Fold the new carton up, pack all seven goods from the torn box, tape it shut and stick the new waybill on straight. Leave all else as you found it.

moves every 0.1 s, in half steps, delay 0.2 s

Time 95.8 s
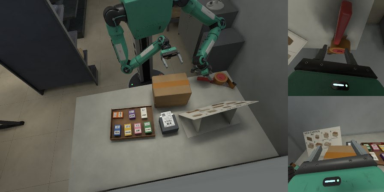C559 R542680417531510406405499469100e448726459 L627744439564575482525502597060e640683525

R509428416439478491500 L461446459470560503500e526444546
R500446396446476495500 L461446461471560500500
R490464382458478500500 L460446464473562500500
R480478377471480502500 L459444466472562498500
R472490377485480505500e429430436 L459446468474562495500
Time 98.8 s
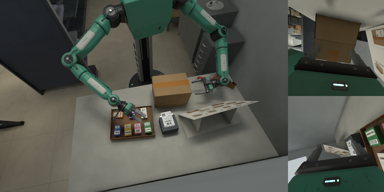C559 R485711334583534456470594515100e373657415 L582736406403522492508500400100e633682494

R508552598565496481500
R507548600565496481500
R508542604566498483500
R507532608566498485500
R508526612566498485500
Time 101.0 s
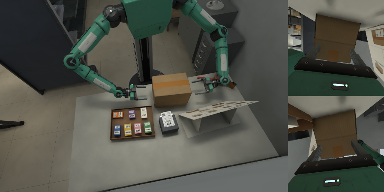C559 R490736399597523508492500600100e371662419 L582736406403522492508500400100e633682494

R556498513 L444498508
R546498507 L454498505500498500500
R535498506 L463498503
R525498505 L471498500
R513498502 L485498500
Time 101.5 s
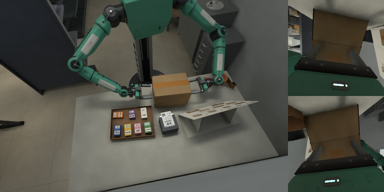C559 R500736400597523509491500600100e376666416 L572736407403522491509500400100e633683496

R508498506500498500500
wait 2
R507498504
R506496505 L492494500
R506480505 L492480500
R507466504498498501500 L492466500498498499500
R507464504489498499500 L492464500489498499500
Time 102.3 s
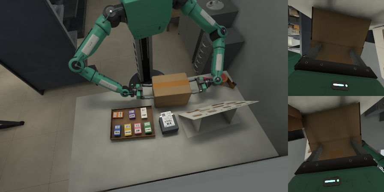C559 R502736400597523508491500600100e377667416 L570736407403522491509500400100e633684496

R507472504480498497500 L492472500479498498500
R507474504472496496500 L492476500470498498500
R507474504467496495500 L492476500466498498500
R507474504463498496500 L492476500464498498500
R507474504461498495500 L492476500460498497500
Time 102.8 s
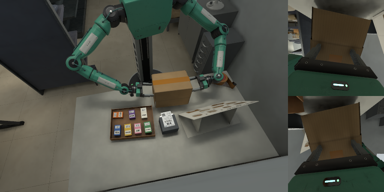C559 R502728400597523506491516598100e374664417 L570728407403522487510484402100e636681499

R507476502457498494500 L492476500455498497500
R507480502453496495500 L492480500453498497500
R507484502451498496500 L492484500451498496500
R507490502450498494500 L492488500449498496500
R507496502446498493500 L492494500446498495500
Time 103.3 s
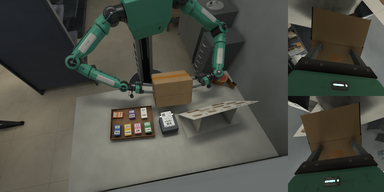C559 R502723399598520499491551585100e370668423 L570724407404519478509449414100e637683506

R508502500446498493500 L492502500444498496500
R508508500442498494500 L492510500442498494500
R506512500441498492500 L490514501442498494500
R506510500441498492500 L490510501440500495500
R508504500439498493500e514544527 L490506501440500495500
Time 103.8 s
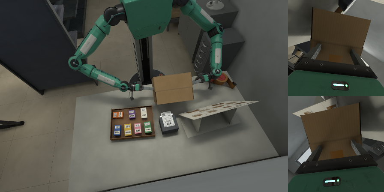C559 R503724398599512492493586551100e368678432 L570724407406512469506414449100e634689511

R508502500439498491500e518540524 L492502500439500493500
R508502500439496491500e519540522 L492504500438502493500
R508502500439490491500 L490504501438508493500
R508504500439484493500 L490506501439512491500
R510504497438480495500 L489506499440516488500
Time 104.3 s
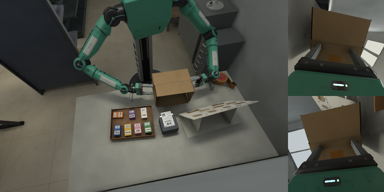C559 R503726398600501492499600500100e371688440 L570726407406500466500400500100e627698514

R510504499439480497500 L489506499440518487500
R510500499439480497500 L489502499441516484500
R509494502439482499500 L490496501442514482500
R509494502442484501500 L490496503444514481500
R509496502442484502500 L492498500446514480500
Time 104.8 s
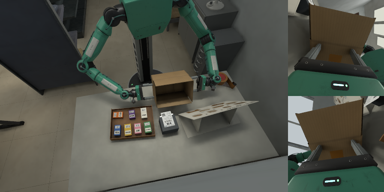C559 R503728396599498510507586449100e376692438 L570727406402497481492414551100e620703507

R507504502445486504500 L494504500448510480500
R507506502445488506500 L492510502450510477500
R507512502447488505500 L492516502451508477500
R507516502450490507500e509494483 L494518500454506478500
R507520502454492505500e509496487 L494520500458504479500
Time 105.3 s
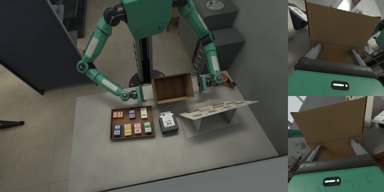C559 R503729396598510520512551415100e377691434 L570729407401509490487449585100e620702503

R507520502456494505500 L492522500461502480500
R507522504461494503500 L492522500464502484500
R507522504463496501500 L492524500465500487500
R507520504468498499500 L492522500469500493500
R508518506474498497500 L492520500475500495500
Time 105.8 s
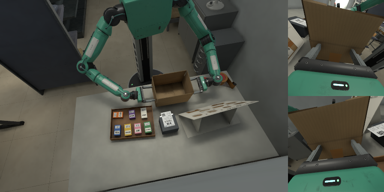C559 R503735395596522519515516402100e378690433 L571734406403521487484485598100e620703504

R507522504484498496500 L492522500484500496500
R507528504 L490528501
R507524504 L490524501
R508514506 L490516501
R506506507 L490508503
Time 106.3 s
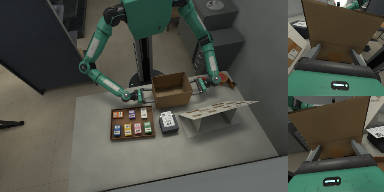C559 R503741395596523516516500401100e379694436 L571741406404523484483500599100e617705505

hold
hold
L492500500
L494500500
R497496503 L503498503
R482492501 L516496506
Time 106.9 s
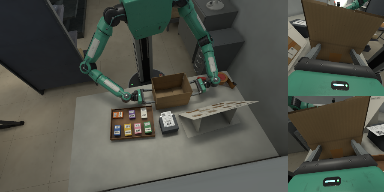C559 R503743395596523515516500401100e380695437 L571743406404523484483500599100e617706505

R459488495 L540490509
R443482490500504500500 L555486511
R451458481505526496500 L540490509
R464436469512550492460
R472430456517562495500
